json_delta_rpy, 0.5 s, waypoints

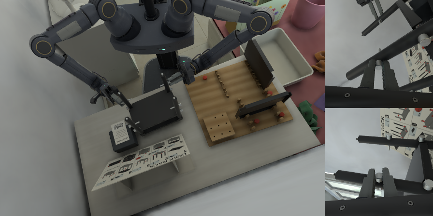R 492 -125 190, 61 76 21, 24 8 -97, 12. L 385 117 189, 60 -77 22, 64 30 -71, 12. Base. Camera 853 252 1092, -34 -17 -93, -5 98 -17

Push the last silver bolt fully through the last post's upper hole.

{"right": {"position": {"x": 2.1, "y": -4.1, "z": 0.1}, "rotation": {"roll": -0.5, "pitch": -0.7, "yaw": 1.9}, "grip": 0.24}, "left": {"position": {"x": -1.3, "y": 2.9, "z": 0.3}, "rotation": {"roll": -0.1, "pitch": 0.0, "yaw": -0.7}, "grip": 0.24}, "base": {"forward": 0.1, "left": 0.0, "turn_left": 0.0}}
